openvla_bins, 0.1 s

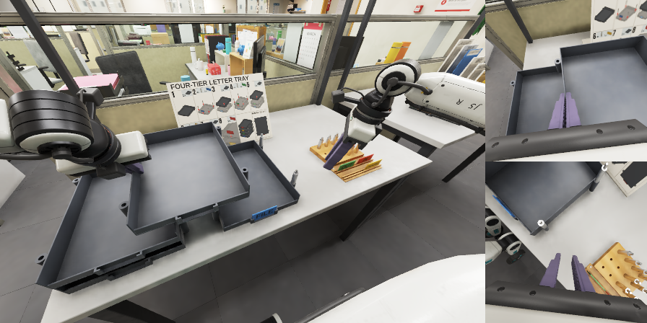R 275 1 525, -13 65 75, 46 -62 63, 28. L -282 21 441, -23 26 94, 92 -26 29, 3. Base. Head -21 41. Camera 457, 0 -75 -66

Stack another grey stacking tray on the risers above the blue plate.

139 124 134 126 116 114 57 143 123 131 128 128 128 0 128 128 128 128 128
